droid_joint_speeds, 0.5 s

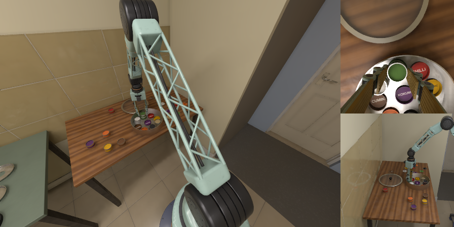R joints 10 49 93 0 38 17, 857 -150 67, -1 0 -100, -45 -89 0, 55. Torso joints 151. Base. Camera 46 157 769, 59 -47 -65, -62 -78 0

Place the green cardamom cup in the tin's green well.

[0.00, 0.02, 0.00, 0.00, -0.02, 0.00, 0.78, 0.000, 0.000, 0.000, 0.000]
